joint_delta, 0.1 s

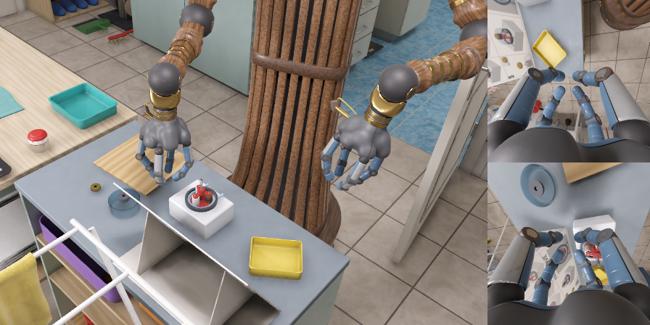R joints 30 15 -40 89 9 -94 -88, 665 -214 163, 12 0 -99, -15 99 -2, 38, tips 0 -29 179, 28 0 179, 0 28 179, -29 0 178. L joints 67 45 -92 103 55 -85 47, 631 246 266, 9 -25 -96, -97 -23 -3, 29, tips 0 24 179, 24 0 179, 0 -24 179, -24 0 179. Torso joints 655. Camera 1584 241 1069, -74 -19 -64, -29 95 5

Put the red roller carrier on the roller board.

R435523509494521454639502t500499500i502500501m500502501r499500500 L499500500499500500500501t500500500i500500500m500500500r500500500
